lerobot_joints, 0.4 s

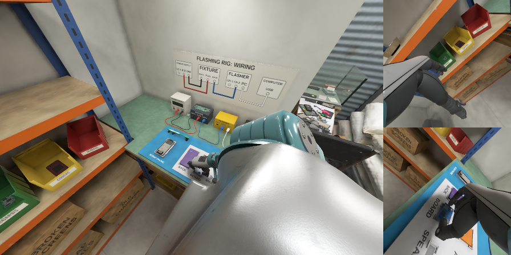R joints -45 15 23 128 33 -47 -11, 222 -363 26, 1 0 -100, 100 1 1, 24, tips 16 20 106, 16 74 107, 6 45 64. L joints 61 40 -60 126 37 -98 67, 455 150 250, 0 0 -100, -100 0 0, 96, tips 15 12 123, 21 -106 124, 4 -106 125. Torso joints 383. Base. Head -59 43. Camera 87 -71 644, 37 -62 -69, -86 -52 0
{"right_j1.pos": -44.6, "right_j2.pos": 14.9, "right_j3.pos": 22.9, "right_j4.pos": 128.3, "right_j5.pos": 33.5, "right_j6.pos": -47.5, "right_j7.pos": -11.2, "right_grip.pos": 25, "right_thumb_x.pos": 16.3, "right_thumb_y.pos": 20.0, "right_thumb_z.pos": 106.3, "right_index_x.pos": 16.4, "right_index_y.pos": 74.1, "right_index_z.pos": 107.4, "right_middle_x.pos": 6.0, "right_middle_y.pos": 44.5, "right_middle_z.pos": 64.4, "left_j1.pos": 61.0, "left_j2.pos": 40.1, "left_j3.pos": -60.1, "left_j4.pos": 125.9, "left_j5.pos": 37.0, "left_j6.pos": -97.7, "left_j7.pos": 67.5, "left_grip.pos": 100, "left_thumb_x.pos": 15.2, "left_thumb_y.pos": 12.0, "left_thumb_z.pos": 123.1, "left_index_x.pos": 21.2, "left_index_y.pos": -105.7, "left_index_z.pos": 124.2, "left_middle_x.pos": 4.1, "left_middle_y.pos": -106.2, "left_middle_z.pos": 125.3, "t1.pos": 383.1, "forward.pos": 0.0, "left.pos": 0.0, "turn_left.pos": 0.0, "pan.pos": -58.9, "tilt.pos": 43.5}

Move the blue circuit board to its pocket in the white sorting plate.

{"right_j1.pos": -44.4, "right_j2.pos": 15.1, "right_j3.pos": 21.9, "right_j4.pos": 126.4, "right_j5.pos": 33.6, "right_j6.pos": -45.9, "right_j7.pos": -12.1, "right_grip.pos": 10, "right_thumb_x.pos": 16.3, "right_thumb_y.pos": 23.0, "right_thumb_z.pos": 105.5, "right_index_x.pos": 17.0, "right_index_y.pos": 71.8, "right_index_z.pos": 106.9, "right_middle_x.pos": 6.0, "right_middle_y.pos": 44.6, "right_middle_z.pos": 64.3, "left_j1.pos": 61.0, "left_j2.pos": 40.1, "left_j3.pos": -60.1, "left_j4.pos": 126.0, "left_j5.pos": 37.0, "left_j6.pos": -97.7, "left_j7.pos": 67.5, "left_grip.pos": 100, "left_thumb_x.pos": 15.2, "left_thumb_y.pos": 12.0, "left_thumb_z.pos": 123.1, "left_index_x.pos": 21.2, "left_index_y.pos": -105.7, "left_index_z.pos": 124.2, "left_middle_x.pos": 4.1, "left_middle_y.pos": -106.2, "left_middle_z.pos": 125.3, "t1.pos": 383.1, "forward.pos": 0.0, "left.pos": 0.0, "turn_left.pos": 0.0, "pan.pos": -58.9, "tilt.pos": 43.5}
